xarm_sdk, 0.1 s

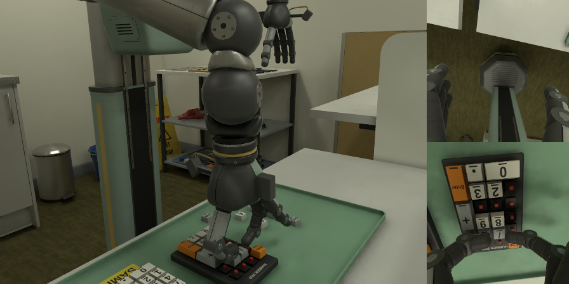R 584 -472 30, 2 6 -100, 13 99 6, 16, tips 0 -18 127, 23 100 131, 0 17 131, -23 100 132. L 399 96 276, 0 0 -100, 0 -100 0, 126, tips 0 76 145, 23 -74 147, 0 -74 147, -23 -74 147. Base. Camera 799 -881 327, -51 81 -27, 85 53 -2
right.set_servo_cartesian([584.0, -471.9, 30.2, 176.4, 0.7, 172.4])
right.set_gripper_position(111)
right.move_thumb(0.0, -17.6, 126.8)
right.move_index(23.0, 100.3, 131.1)
right.move_middle(0.0, 16.6, 130.7)
right.move_ring(-23.0, 99.7, 131.8)
left.set_servo_cartesian([398.8, 96.1, 276.0, -179.9, 0.1, 0.0])
left.set_gripper_position(850)
left.move_thumb(0.0, 75.7, 144.9)
left.move_index(23.0, -74.1, 146.5)
left.move_middle(0.0, -74.1, 146.5)
left.move_ring(-23.0, -74.1, 146.5)
base.move(0.0, 0.0, 0.0)

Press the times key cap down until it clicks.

right.set_servo_cartesian([579.9, -462.1, 39.4, 176.0, 0.2, 172.9])
right.set_gripper_position(129)
right.move_thumb(0.0, -20.2, 131.5)
right.move_index(23.0, 102.6, 128.8)
right.move_middle(0.0, 16.7, 130.6)
right.move_ring(-23.0, 103.9, 127.6)
left.set_servo_cartesian([400.0, 95.3, 275.9, -179.9, 0.1, 0.0])
